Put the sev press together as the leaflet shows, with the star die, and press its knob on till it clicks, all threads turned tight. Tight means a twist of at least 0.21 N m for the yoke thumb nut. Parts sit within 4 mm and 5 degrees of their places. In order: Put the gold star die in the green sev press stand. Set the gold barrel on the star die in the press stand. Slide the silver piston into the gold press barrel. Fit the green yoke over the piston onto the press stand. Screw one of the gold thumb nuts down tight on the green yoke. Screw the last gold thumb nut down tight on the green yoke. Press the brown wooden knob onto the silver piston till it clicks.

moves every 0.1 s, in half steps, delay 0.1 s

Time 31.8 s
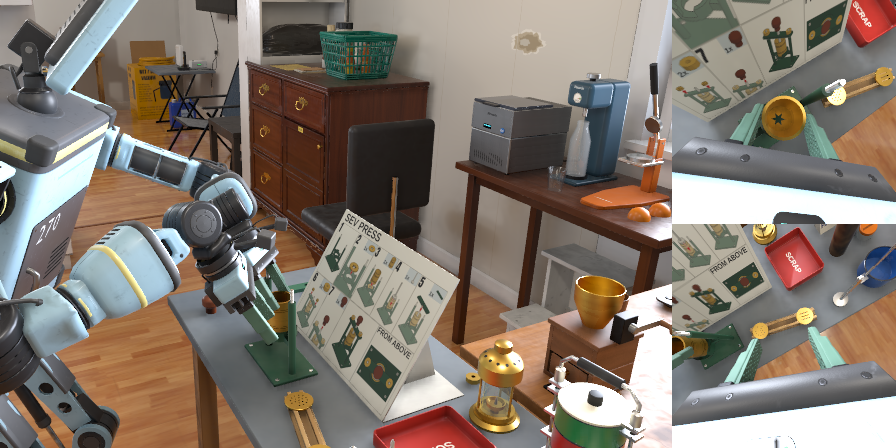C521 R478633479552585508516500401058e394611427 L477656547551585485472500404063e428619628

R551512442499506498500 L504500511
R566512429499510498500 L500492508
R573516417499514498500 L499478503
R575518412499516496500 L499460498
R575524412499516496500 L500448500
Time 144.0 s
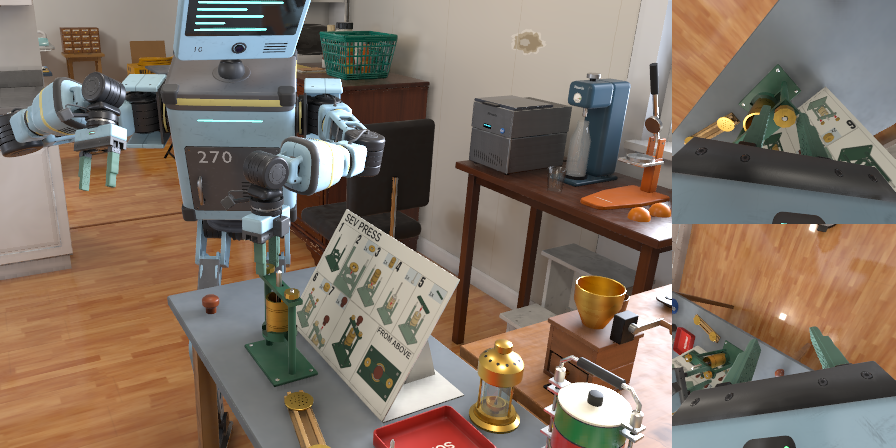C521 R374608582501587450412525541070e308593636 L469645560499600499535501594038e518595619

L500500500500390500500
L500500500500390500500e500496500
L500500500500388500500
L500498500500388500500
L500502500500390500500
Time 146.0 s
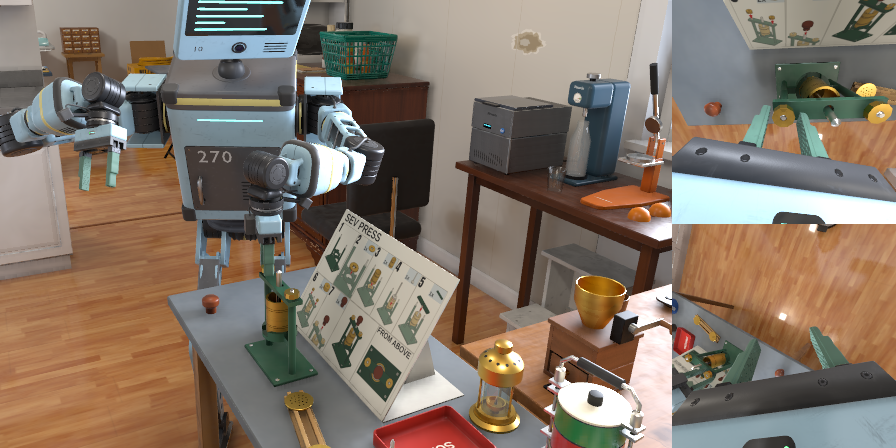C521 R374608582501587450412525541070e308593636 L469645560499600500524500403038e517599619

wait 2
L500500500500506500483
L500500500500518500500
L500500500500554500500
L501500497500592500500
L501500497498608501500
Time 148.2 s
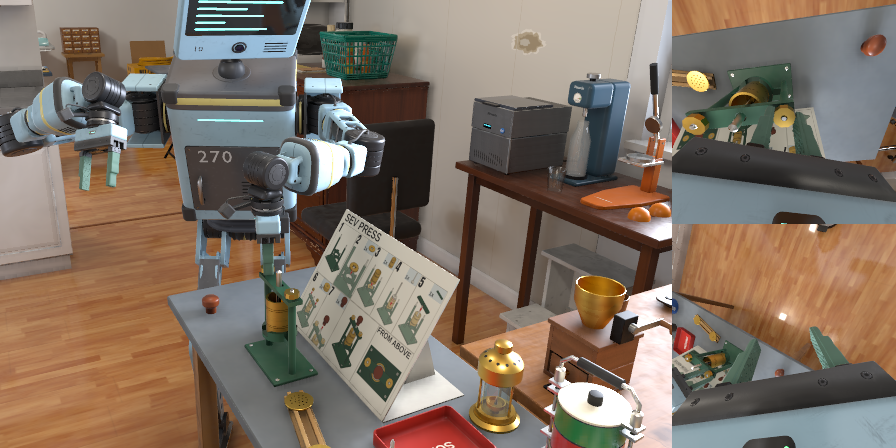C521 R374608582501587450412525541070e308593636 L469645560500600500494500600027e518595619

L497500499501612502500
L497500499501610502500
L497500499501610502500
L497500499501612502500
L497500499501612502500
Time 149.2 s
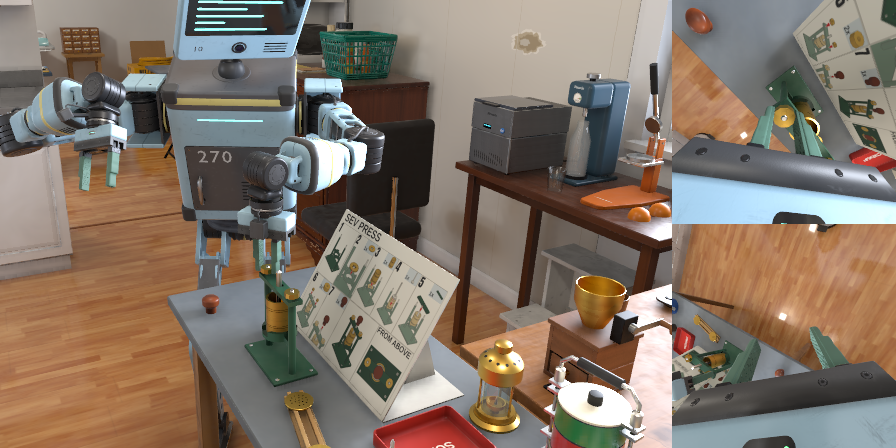C521 R374608582501587450412525541070e308593636 L469645560500600500590500457027e518593618

hold
hold
L500500500500494500511
L500500500500482500500
L500500500501446502500
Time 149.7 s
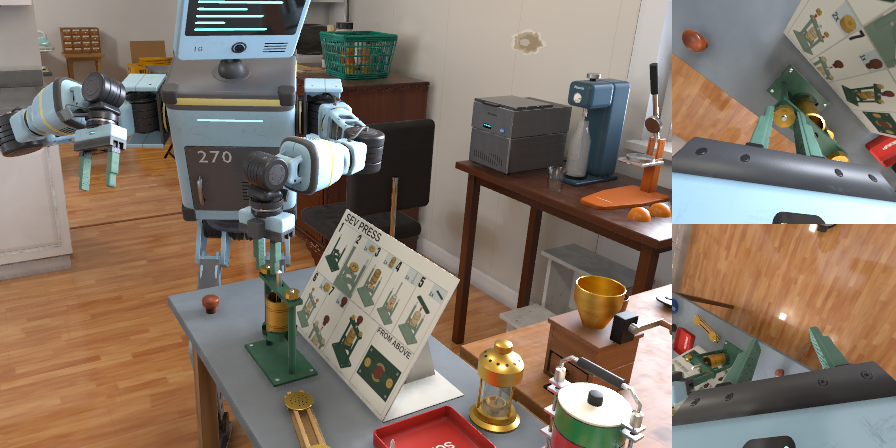C521 R374608582501587450412525541070e308593636 L469645560500600499586500450035e518593618

L500500500501408502500
L500500500500392500500
L500500500500390500500
L498500501500390500500
L500500500500390500500
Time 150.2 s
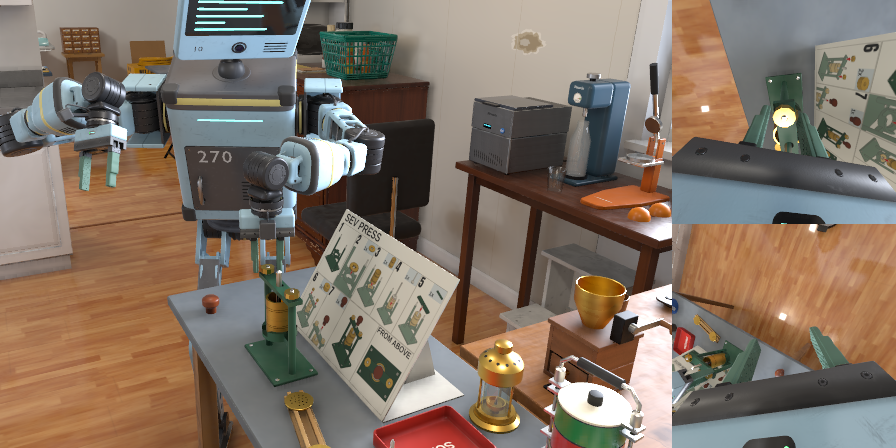C521 R374608582501587450412525541070e308593636 L469645560499600499596501527038e518594619

L500500500500390500500
L500500500500388500500
L500500500500388500500
L500500500500390500500
L500500500500390500500
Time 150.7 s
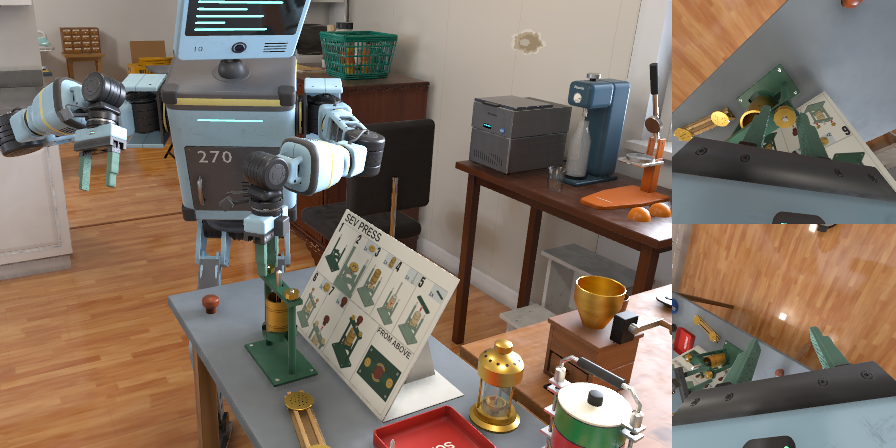C521 R374608582501587450412525541070e308593636 L469645560499600499525501597038e518595619

L500500500500390500500
L500500500500390500500
L500500500500390500500
L500500500500390500500e502498499
L500500500500390500500
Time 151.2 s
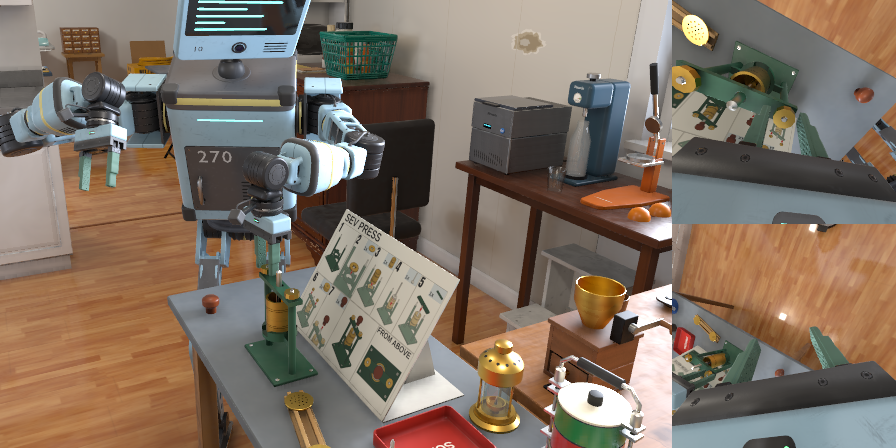C521 R374608582501587450412525541070e308593636 L469645560499600499429500570038e518596619

L500500500500390500500
L500500500500390500500
L500500500500388500500
L500500500500388500500
L500500500502390499500
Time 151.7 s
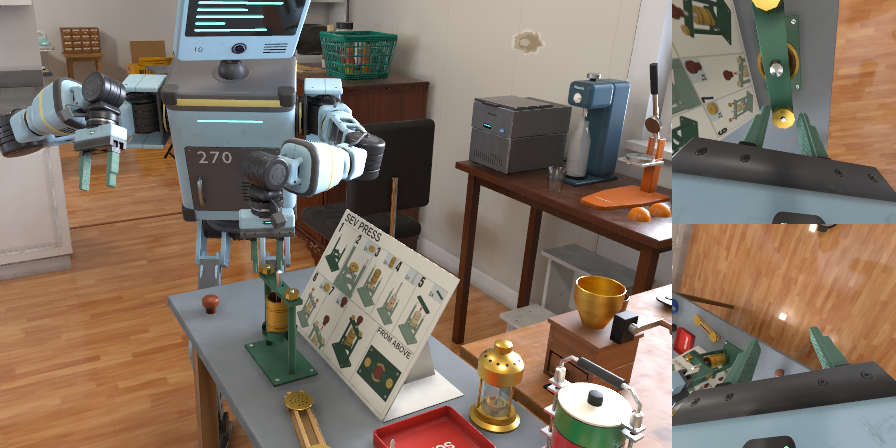C521 R374608582501587450412525541070e308593636 L469645560499600499404499473038e518597619

L500500500502390499500
L500500500500390500500
L500502500500390500500
L500500500500390500500
L500500500500396500500
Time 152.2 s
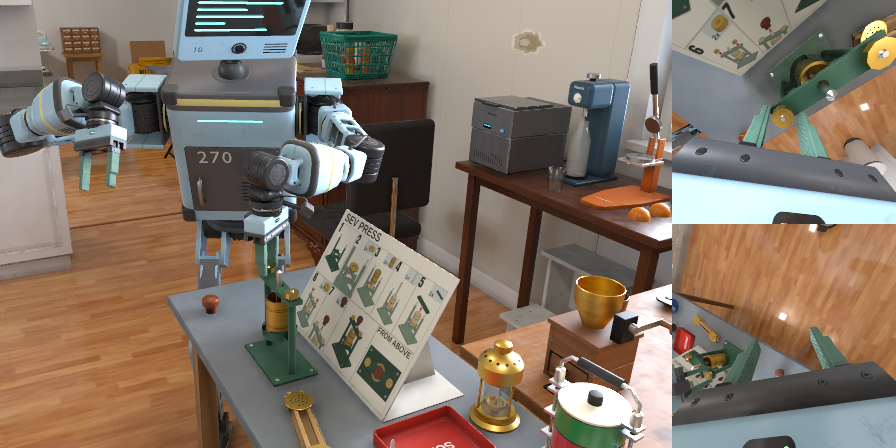C521 R374608582501587450412525541070e308593636 L469645560499600499475499403038e517599619

L500500500500436500500
L500500500500478500500
L498500501
hold
hold
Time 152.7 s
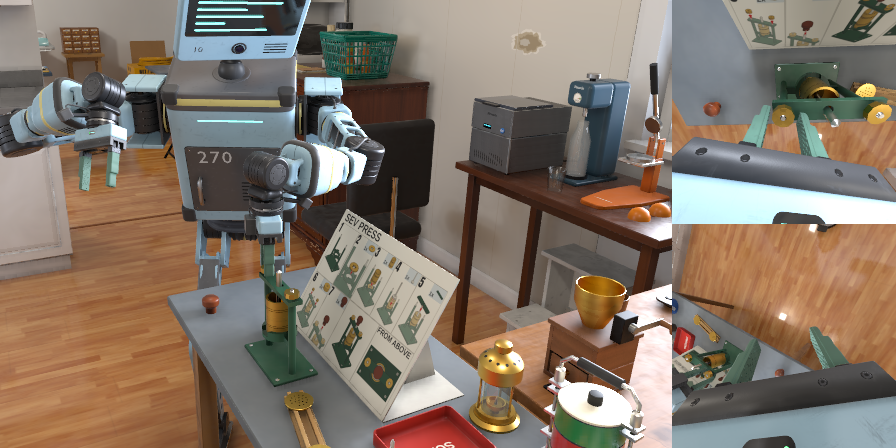C521 R374608582501587450412525541070e308593636 L469645560499600499524499403038e517599619

hold
L501500502500506500483
L501498502500518500500
L500498500500554500500
L500498500500592500500
L500498500500608500500
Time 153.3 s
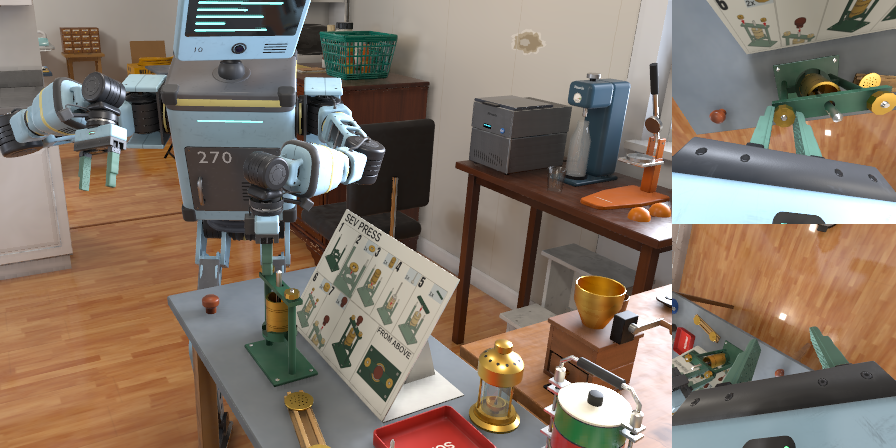C521 R374608582501587450412525541070e308593636 L469645560499600499505499400027e518599619

L500498500500610500500
L500498500500610500490
L499498498500610500500
L499498498500610500500
L499498498498612501500
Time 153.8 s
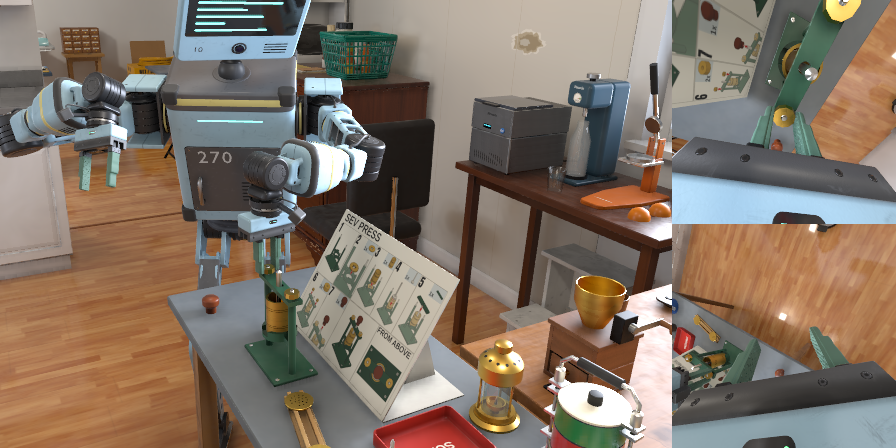C521 R374608582501587450412525541070e308593636 L469645560499600500417499445027e518597619

L499498498498612501500
L499498498500610500500
L499498498498610501500
L497498499499610503500
L497498499501610502500
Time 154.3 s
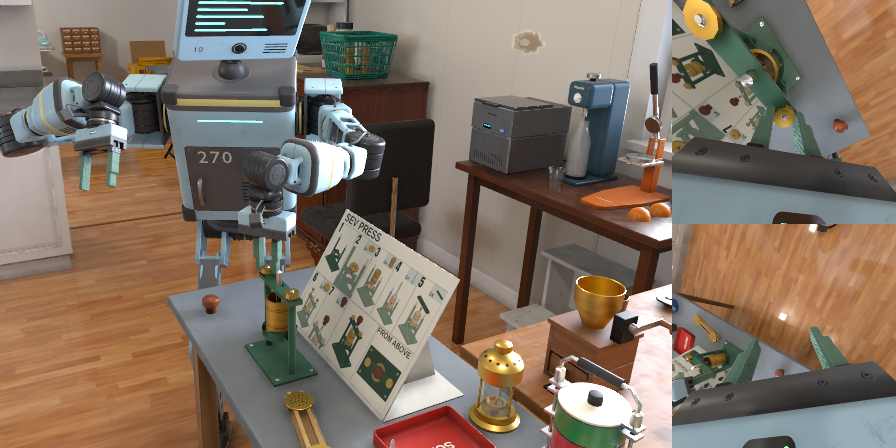C521 R374608582501587450412525541070e308593636 L469645560500600500411500545027e518596619

L497498499501612502500
L497498499501612502500
L497498499501610502500
L497498499501610502500
L497498499501612502500
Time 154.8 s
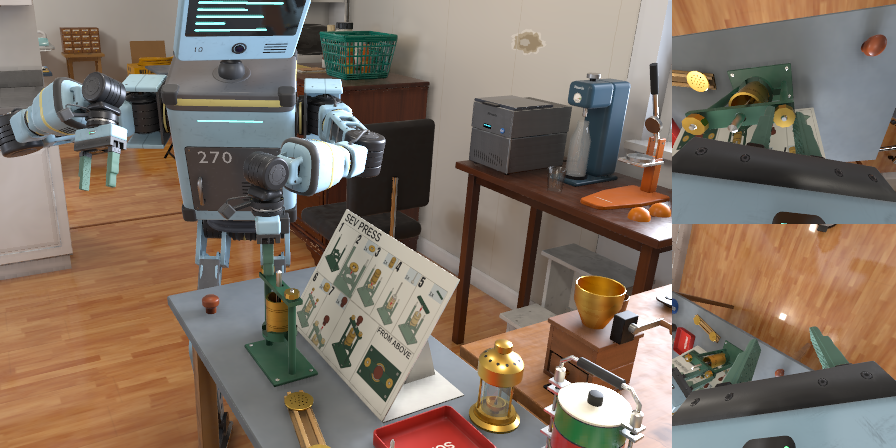C521 R374608582501587450412525541070e308593636 L469645560500600499494501600027e518595619

L497498499501612502500
L498498501501610502500
L498498501501610502500
L498498501500610500500
L498498501500610500500
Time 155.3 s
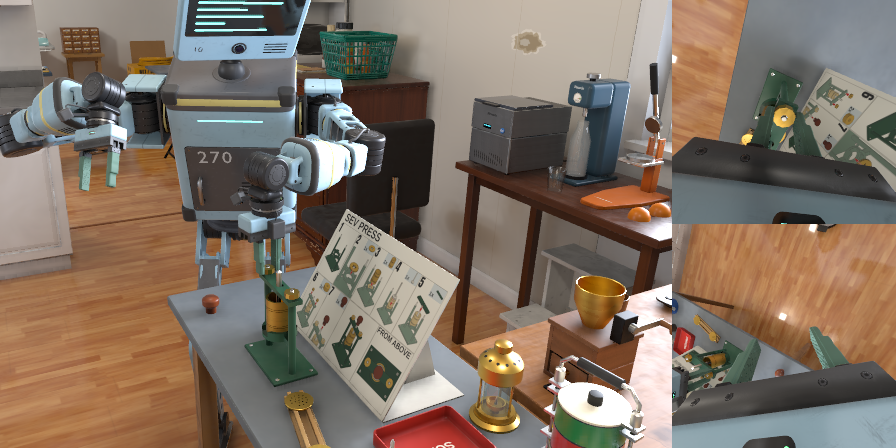C521 R374608582501587450412525541070e308593636 L469646560500600499583501555027e518594619

L498498501500612500500
L498498501500612500500
L498498501500604500500
L498498501500564500500
L500498500500522500500
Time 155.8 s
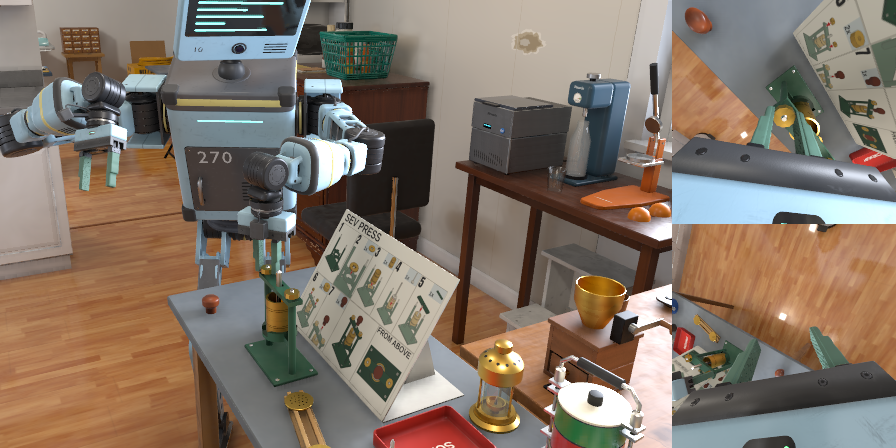C521 R374608582501587450412525541070e308593636 L469646560500600499590500457027e518593618

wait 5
L500496500
hold
hold
L500496500500488500511
L500496500500472500500
L501498502500438500500
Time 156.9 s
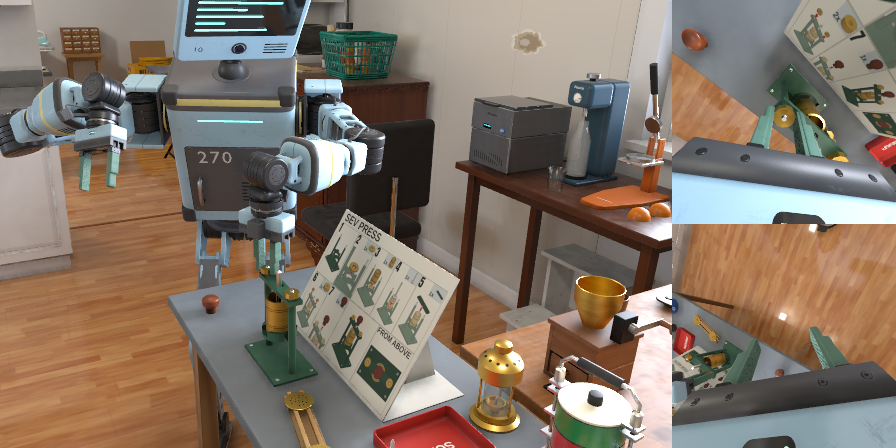C521 R374608582501587450412525541070e308593636 L469645560499600499587500451034e518593618

L501502502500406500500
L500502500502392499500
L500502500503390501500
L500500500500390500500
L500500500500390500500
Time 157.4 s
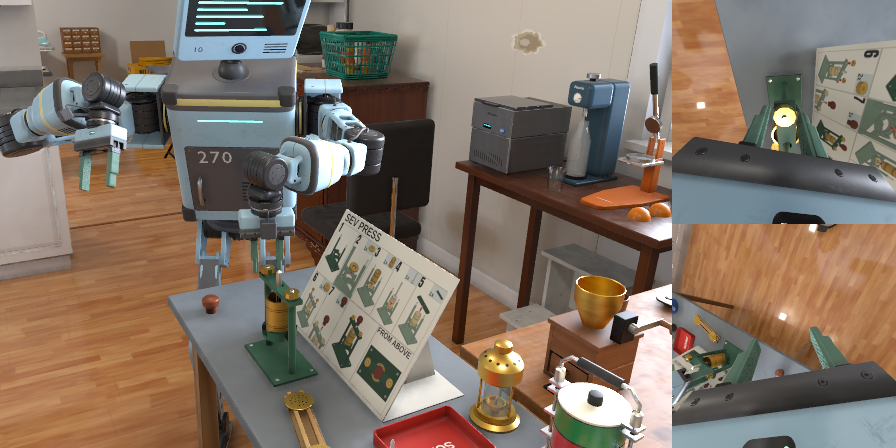C521 R374608582501587450412525541070e308593636 L469645560499600500595501532038e518594618

L500500500500390500500
L500500500500390500500
L500500500500390500500
L500500500500388500500
L500500500500388500500
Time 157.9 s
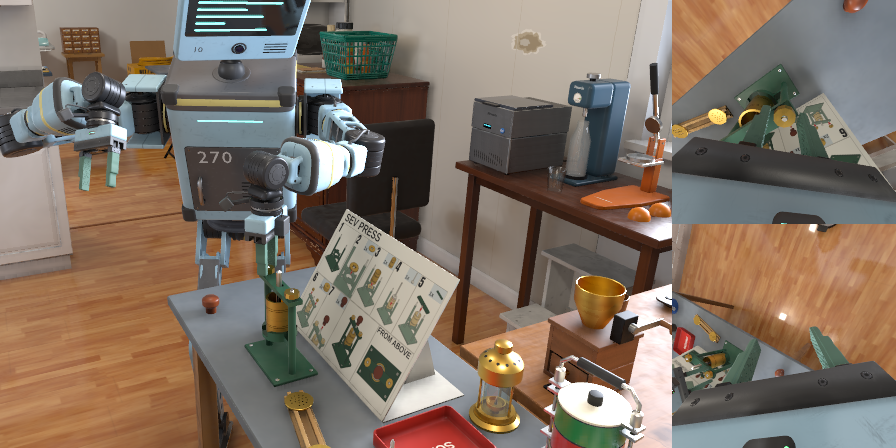C521 R374608582501587450412525541070e308593636 L469645560499600500520501598038e518595618

L500500500500390500500
L500500500500390500500e500496500
L500500500500390500500
L500500500500390500500
L501502502502390499500
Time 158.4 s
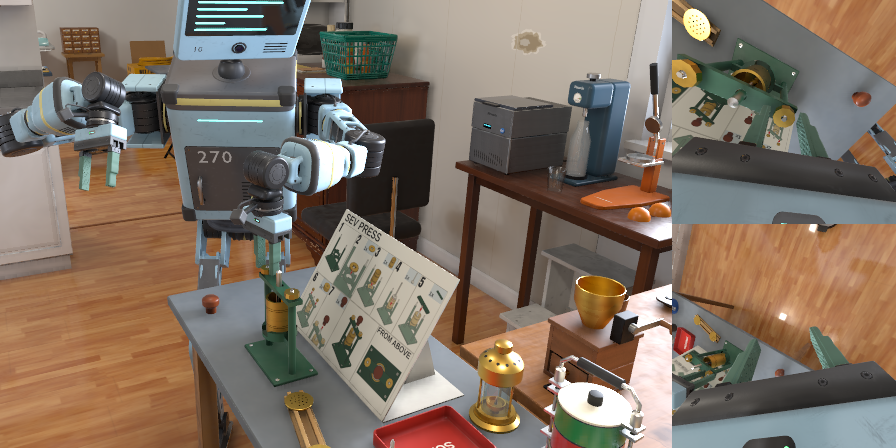C521 R374608582501586450412525541070e308593636 L469645560499600499425500566038e518595619

L500500500502390499500
L500500500500390500500
L500500500500390500500
L500500500500388500500
L500500500502388499500
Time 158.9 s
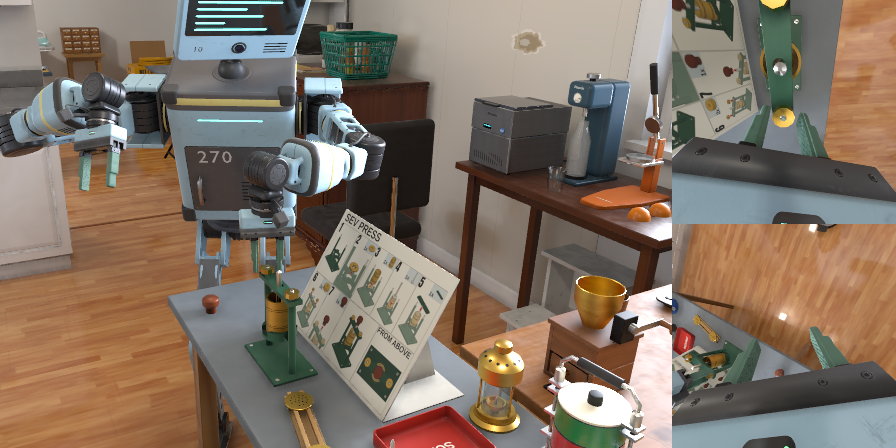C521 R374608582501587450412525541070e308593636 L469645560499600499405499468038e518597619

L500500500502398499500
L500500500500436500500
L500500500
hold
hold
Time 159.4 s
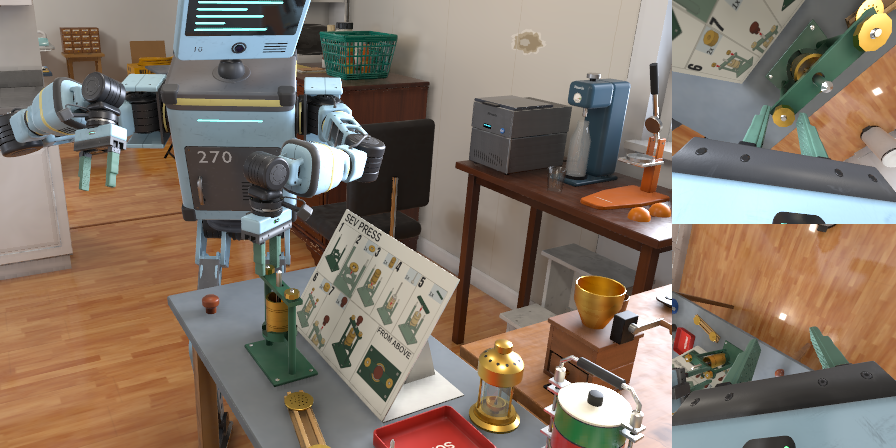C521 R374608582501587450412525541070e308593636 L469645560499600499449499414038e518598619

hold
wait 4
L500502500500516500483
L500502500500538500500
L500500500500570500500
L498500501500596500500
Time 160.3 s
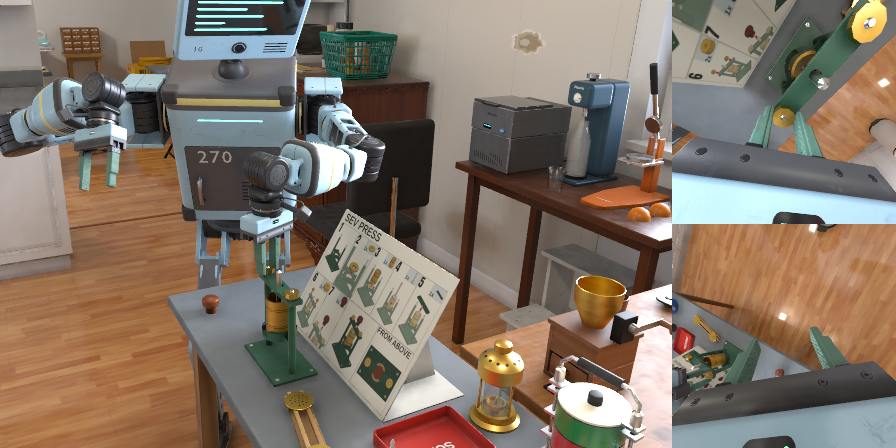C521 R374608582501587450412525541070e308593636 L469645560499600500437499422027e518598619

L497500499498608501500
L499500498498610501500
L499500498500610500490
L499500498500610500500
L497500499498610501500
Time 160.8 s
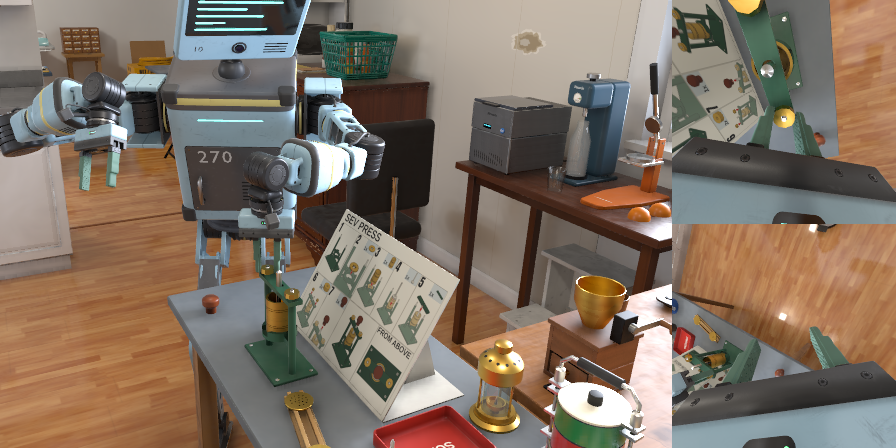C521 R374608582501587450412525541070e308593636 L469646560500600500400500509027e518596619

L497500499498612501500
L497500499501612502500
L497500499501610502500
L497500499499610503500
L497500499499612503500
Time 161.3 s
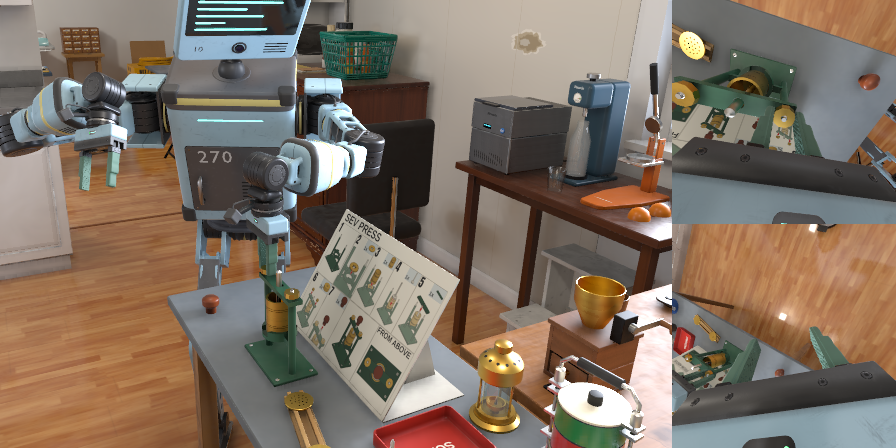C521 R374608582501587450412525541070e308593636 L469646560500600500458500591027e518595619

L497500499500612500500
L497500499500610500500
L497500499501610502500
L498500501501604502500
L498500501500574500500
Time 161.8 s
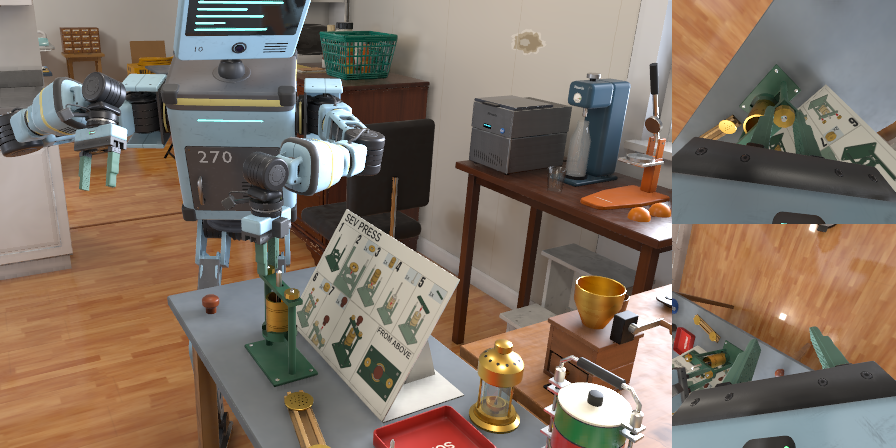C521 R374608582501587450412525541070e308593636 L469646560500600500558501582027e518594619

L497500499500542500500
L497500499500526500500
L497500499500522500500
L498500501501522502500
L498500501501524502500
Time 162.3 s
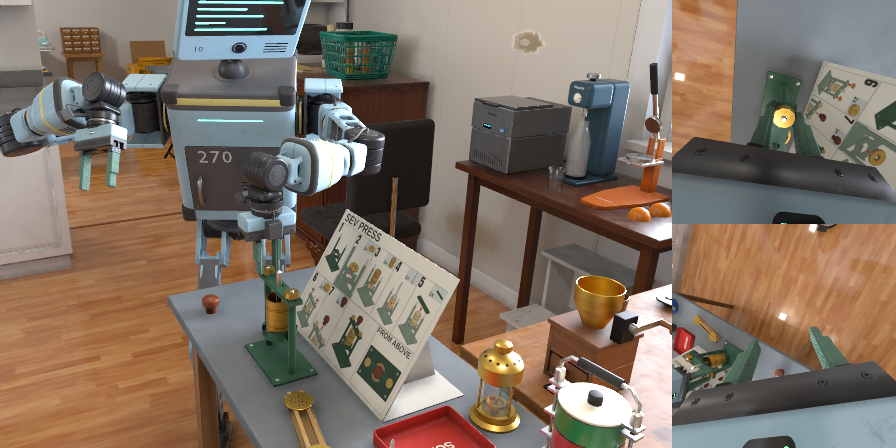C521 R374608582501587450412525541070e308593636 L469646560500600500587500549027e518594619

L498500501500524500500
L497500499500522500500
L497500499500522500500
L497500499500524500500
L498500501500518500500
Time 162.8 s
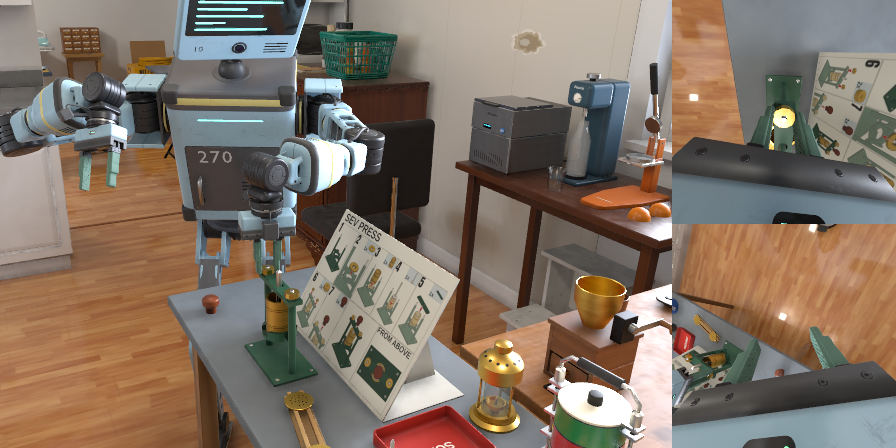C521 R374608582501587450412525541070e308593636 L469646560500600500596500529027e518594618

L498500501498512501500
L500500500500500500500
hold
hold
hold
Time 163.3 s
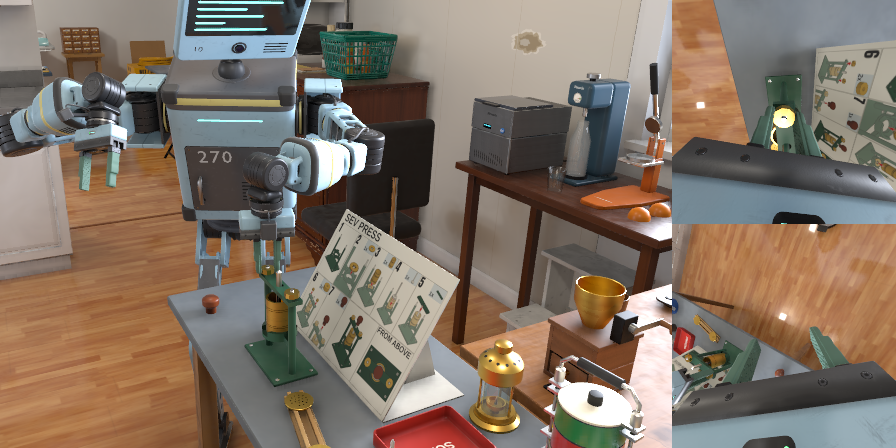C521 R374608582501587450412525541070e308593636 L469646560500600500598500522027e518594618

hold
hold
L500500500500506500500
L500500500500512500500
L500500500500512500500
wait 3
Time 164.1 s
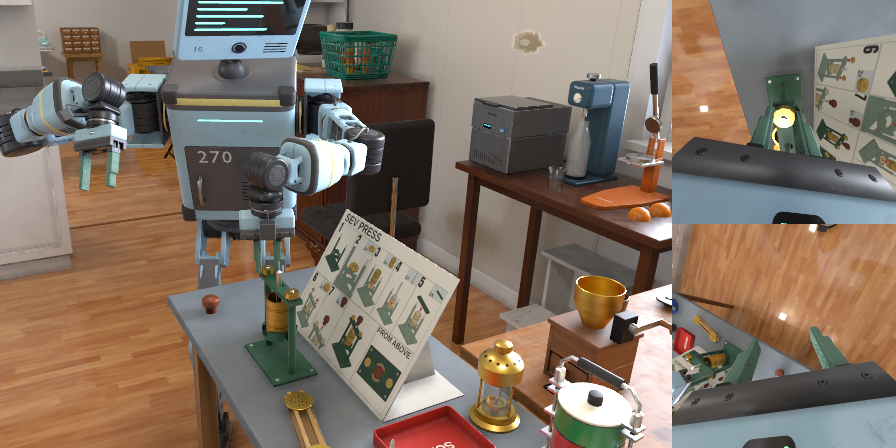C521 R374608582501587450412525541070e308593636 L469646560500600500599500517027e518594619

hold
R509510501500496500497 L500500500500502500540
R518522505501490502497 L500500500500502500540
R537544512501480504500 L500500500500502500533
R553562517504468505500 L500498500
R567576519502454508500 L500488500
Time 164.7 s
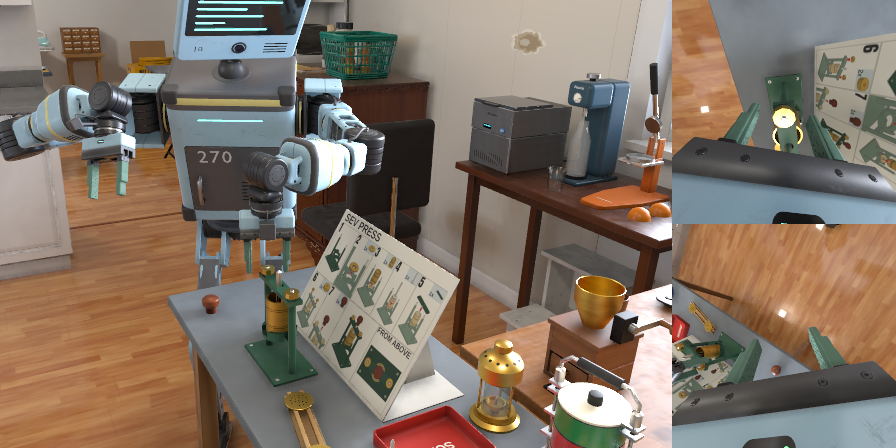C521 R379615584505587451408523531067e309595636 L469646560500600500599500516070e518594619

R576584523501440510500 L500474500
R581590525499432509500 L500458500
R581590525496426508500 L502444499500496500500
R581588525494424506500e518538497 L509434501496478501500
R579588526491424505500 L520432504492454502500
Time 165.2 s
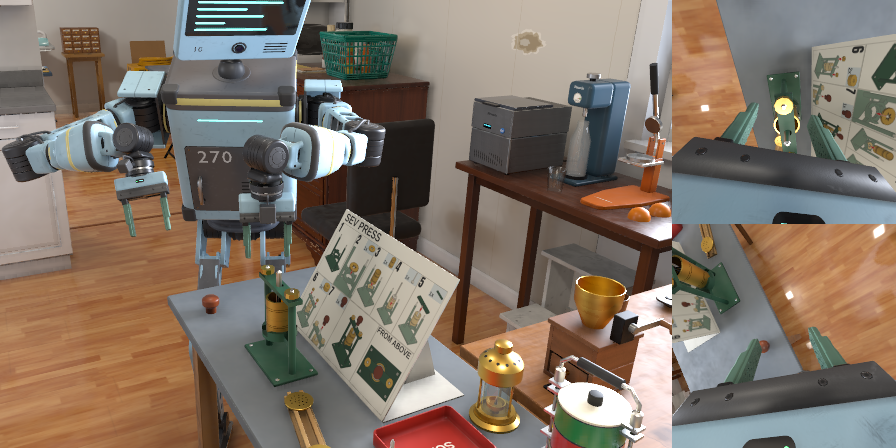C521 R401639590525588459405514472067e314607633 L469635560499600499598501519070e518589618

R579590526487426504500 L531436507487430504500
R577590524484432503500 L538446507485416507500
R572586522484440501500 L538454507485410511500
R565580520485450500500 L538462507484408515500
R553568515489466499500e527530494 L538466507485408519500
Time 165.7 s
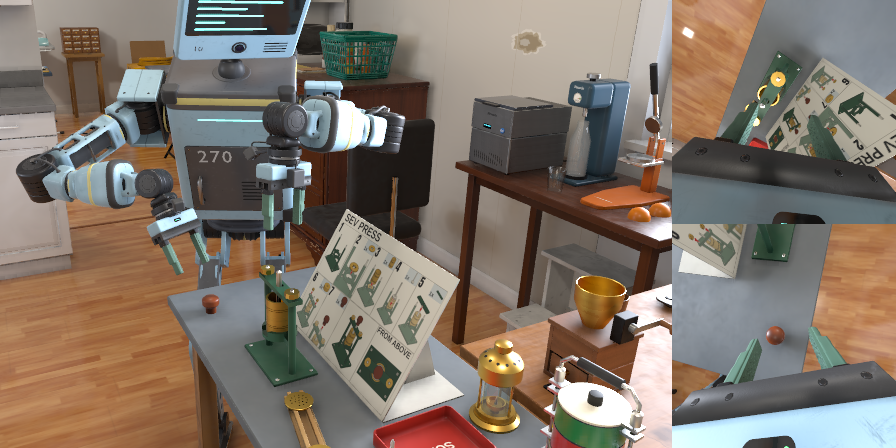C521 R421663596545585471441504420067e322619632 L478620562498599485561513578070e529583623

R539554511493478498500 L538468509486408521500
R523536507 L538468509486410523500
R514522506497496499500 L538470507485410528500
R507510502 L540472507487412531500
L542472508487412533500
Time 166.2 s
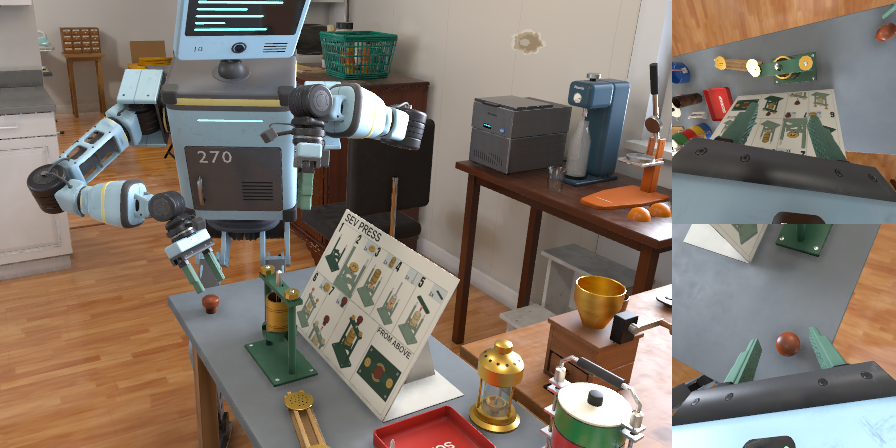C521 R430674599550583474453500411067e327626631 L489611564495595468476530592070e543582631

L543470510488414537500
L545470511489416539500e543500539
L547472511489420539500
L548470512491426538500
L546474513494440533500
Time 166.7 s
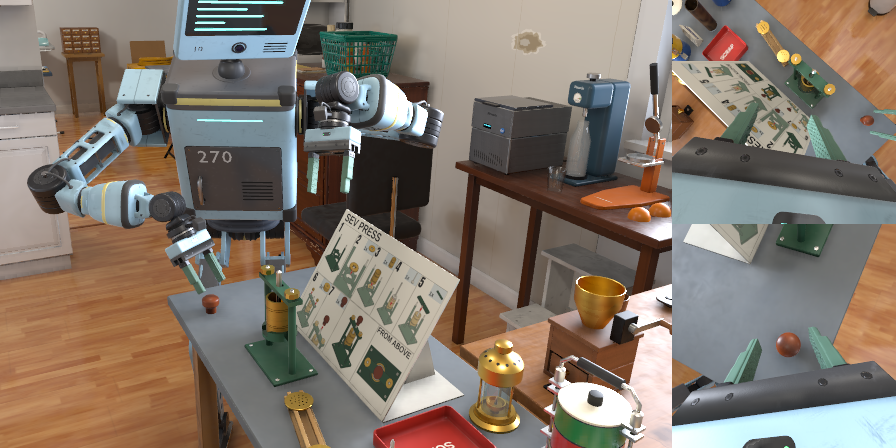C521 R430674598550583473453500412067e328626631 L501602567493588453411516542070e555583641

L541478510494456527500
L531484507496474516500
L521490506500490506500
L509494503501498502500
L504498501
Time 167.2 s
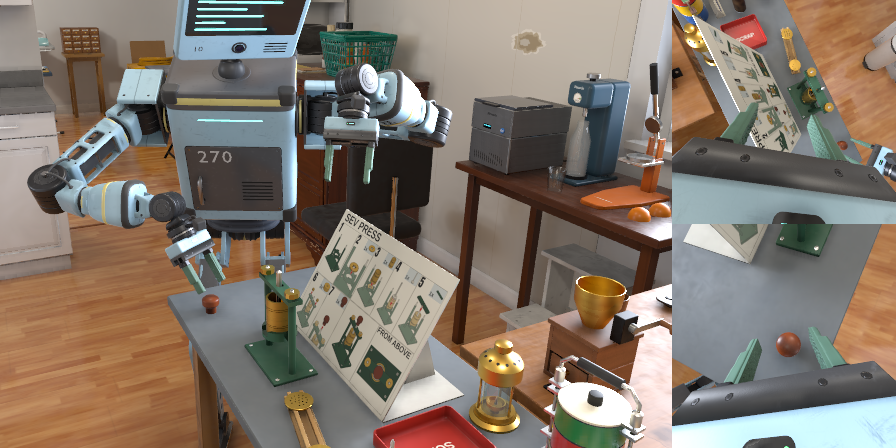C521 R430674598550583473453500412067e328626631 L510598570492585448401500515070e561584648

L502500499500500500500
hold
R500502500
R500510500
R501522497
R501536497
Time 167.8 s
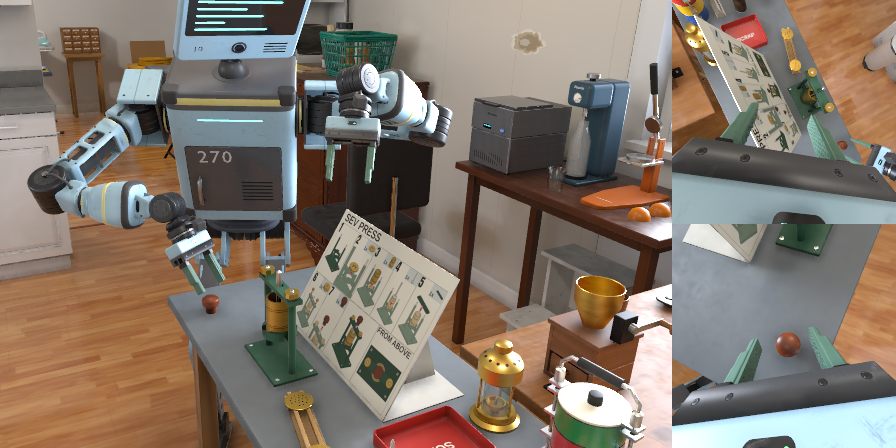C521 R430675598550583473453500412067e328626632 L510598570492585448401500515070e562584649

R501544497
R502542499
R500534500
R501522502
R498514501
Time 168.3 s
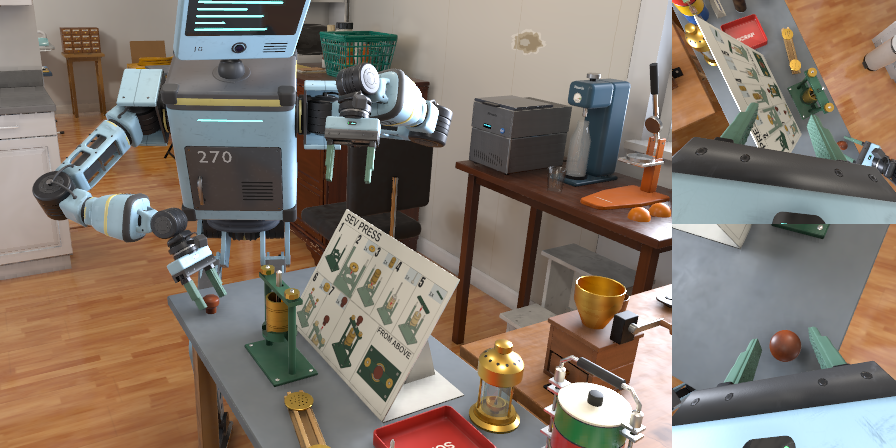C521 R430685598550583474453500412067e329631634 L510598570492585448401500515070e562584649

hold
R500502500
hold
R500500500
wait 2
R500500500501500502460
R500500500501500502460
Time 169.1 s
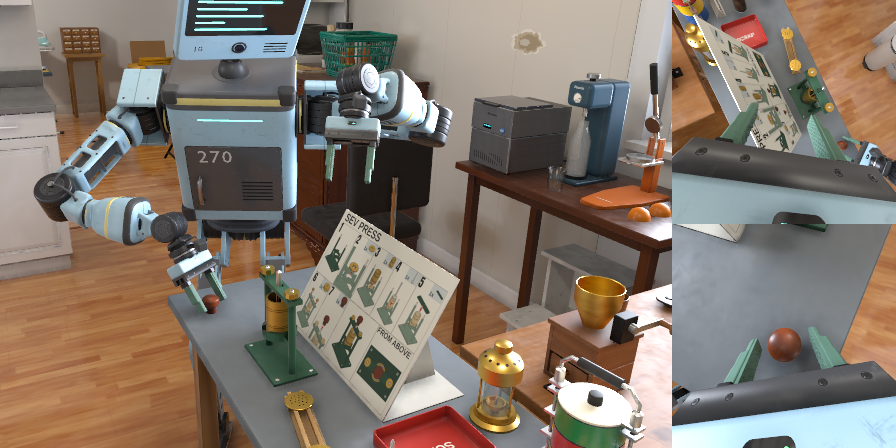C521 R430687598550583473453500412067e329632634 L510598570492585448401500515070e561584649

R500500500500500500460
R500500500500500500460
R500500500500500500490
R500500500500500500490
R500500500500500500490
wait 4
R500486500
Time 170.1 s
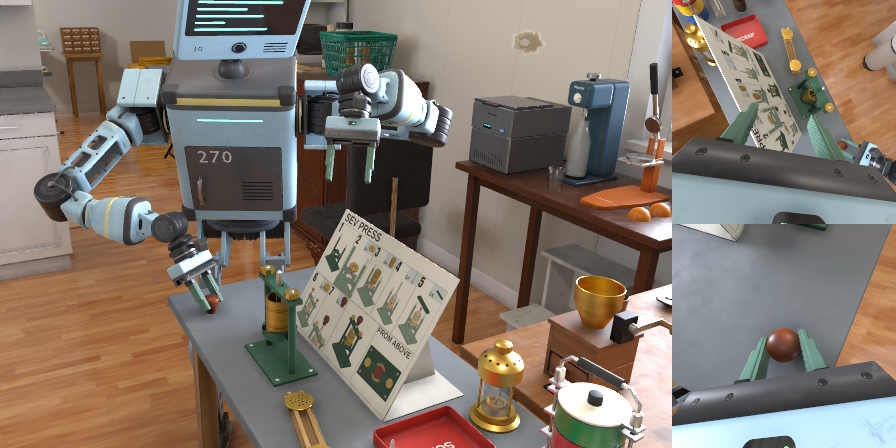C521 R430687598549583474453500412040e330632634 L510598570492585448401500515070e562584649

R500470500
R503448495e497472482
R509430489500502500500e502464474
R521412475500504500500e518460465
R533402458500506500500
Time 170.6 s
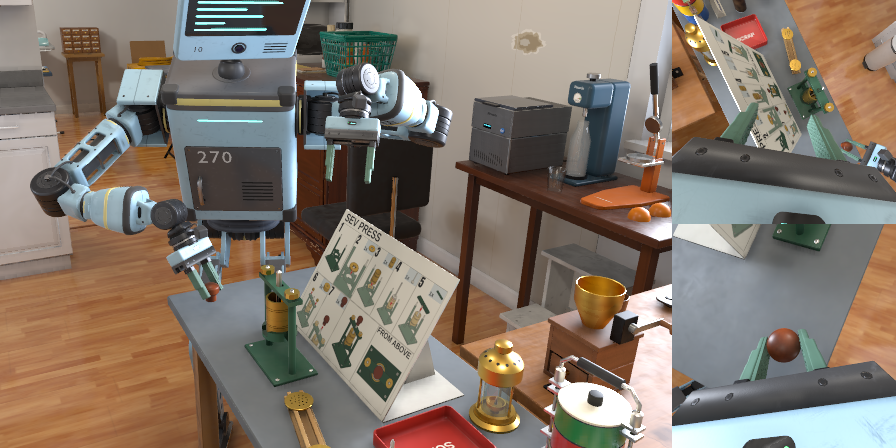C521 R431676597549583473453500412040e329627631 L510598570492585448401500515070e561584649

R542404447500508500500 L500500500
R549408441500510500500
R553414435500510500500
R556418430500510500500
R559424427500510500500
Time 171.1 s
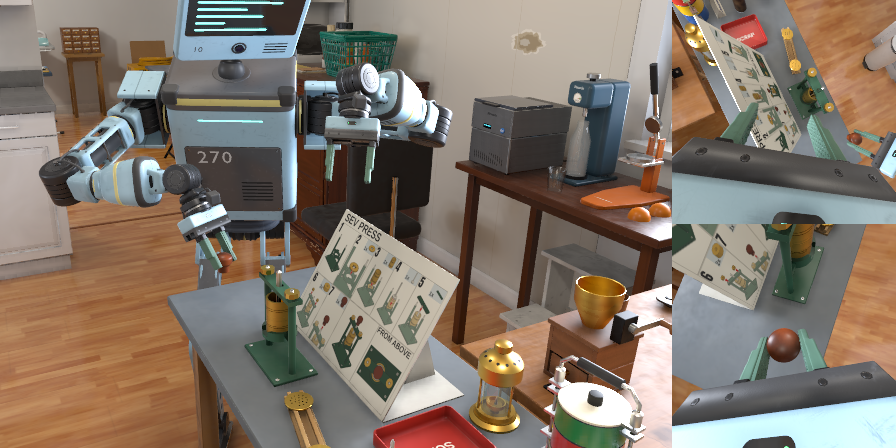C521 R443651583547583470446500416040e343615619 L510598570492585448401500515070e561584648

R561428427498510501500
R559436427498510501500
R558444430499510498500
R552456438
R544470445498504501500
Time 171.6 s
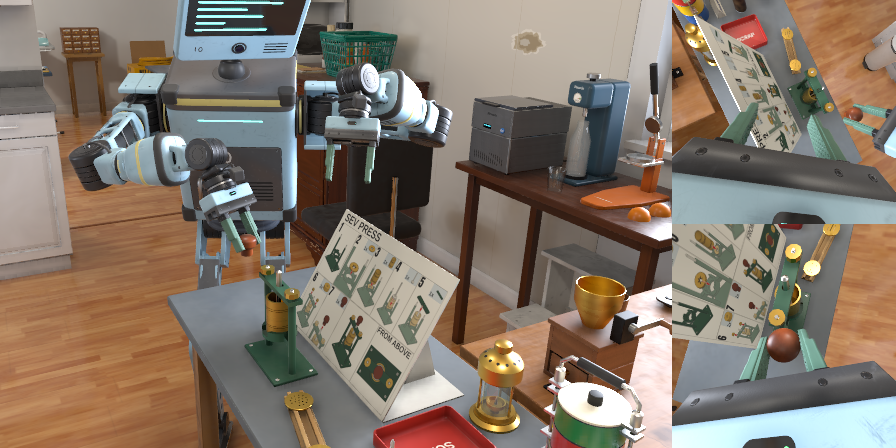C521 R459632563544583467439501421040e366603612 L510598570492585448401500515070e561584648

R536486453498504501500
R529498464
R516510478
R507512489
hold
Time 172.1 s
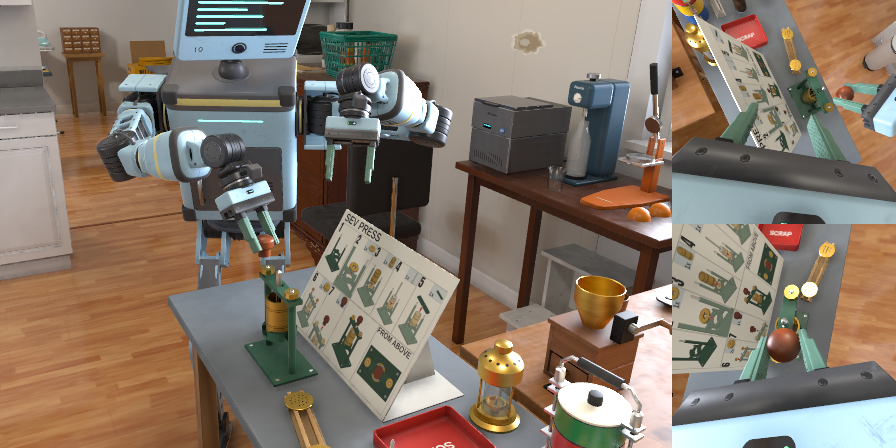C521 R468629552544583465437501422040e380598612 L510598570492585448401500515070e561584648

R500502500
hold
hold
hold
R506502494
R515502487
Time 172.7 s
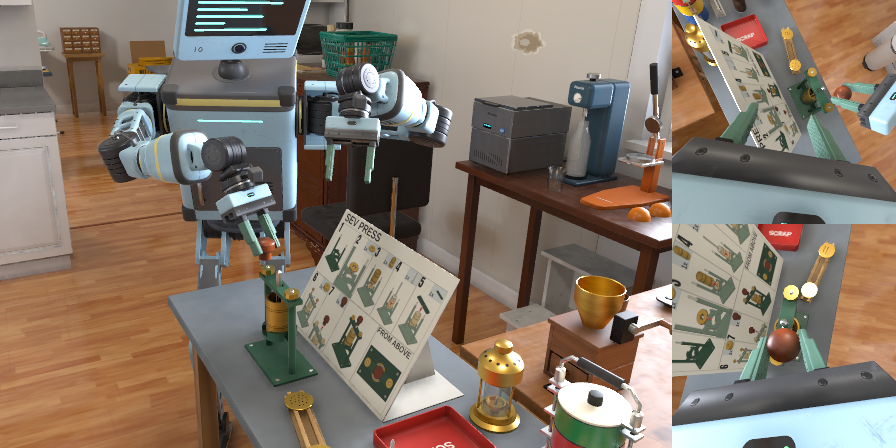C521 R469630552544583465437500422040e381599612 L510598570492585448401500515070e561584648

R523500480
R526502477
R526506477499500498500
R523510480
R514512490
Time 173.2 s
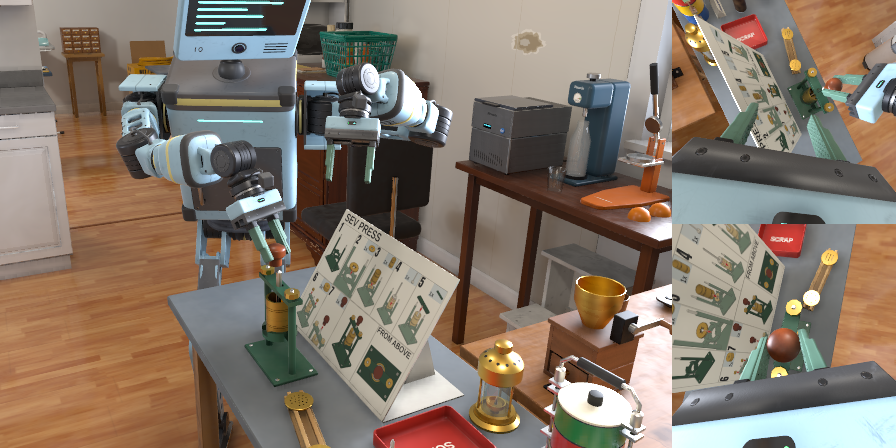C521 R475631546544583466437501422040e391597614 L510598570492585448401500515070e561584648

R505510496
hold
R498502501
hold
hold
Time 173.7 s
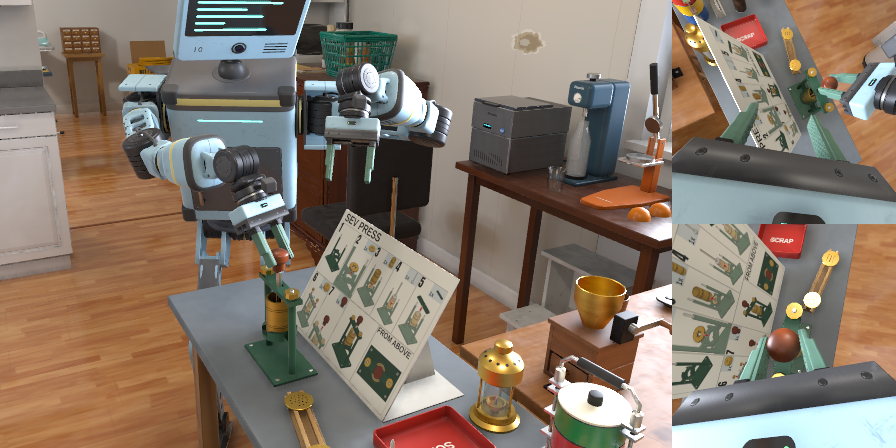C521 R476633545544583465437501422040e394597615 L510598570492585448401500515070e561584648

R500500500
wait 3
R503504501
R503506501
R500508500
R500510500
R500510500
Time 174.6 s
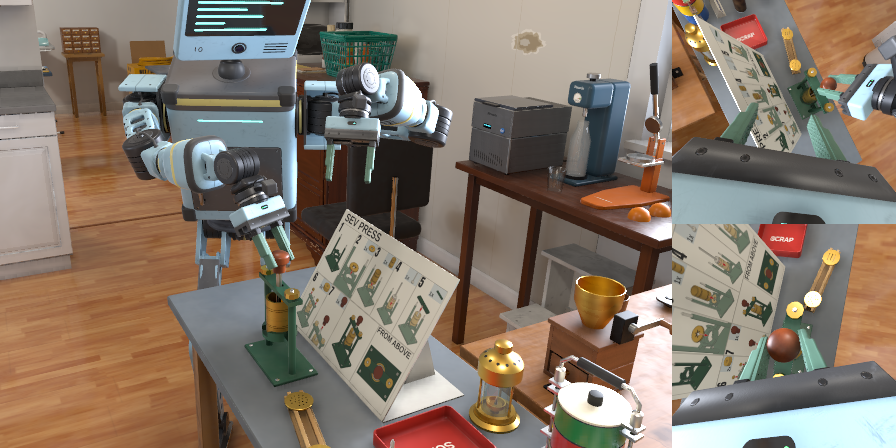C521 R476634545544583465437501422040e394598615 L510598570492585448401500515070e561584648

R500510500
R500510500
R500510500
R500508500
R500510500
